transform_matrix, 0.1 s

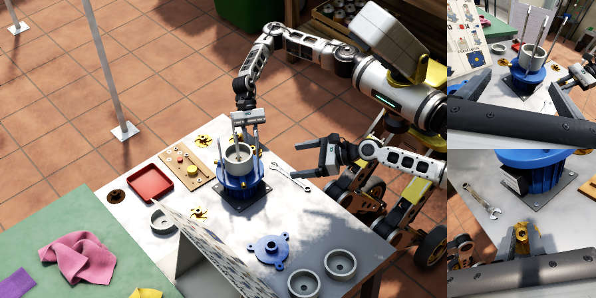R 464 -247 35, 42 65 -64, 84 -54 0, 21. L 502 11 197, 61 -73 -31, -77 -64 0, 100. Base. Camera 1283 850 1438, -38 -59 -71, -78 62 -10
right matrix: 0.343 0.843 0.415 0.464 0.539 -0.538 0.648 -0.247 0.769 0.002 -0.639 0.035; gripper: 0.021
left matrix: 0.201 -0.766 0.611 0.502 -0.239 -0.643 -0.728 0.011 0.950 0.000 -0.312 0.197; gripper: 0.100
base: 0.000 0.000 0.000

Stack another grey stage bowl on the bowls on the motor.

right matrix: 0.342 0.842 0.417 0.463 0.538 -0.539 0.648 -0.247 0.770 0.003 -0.638 0.075; gripper: 0.000
left matrix: 0.210 -0.756 0.620 0.499 -0.239 -0.654 -0.718 0.065 0.948 0.002 -0.318 0.205
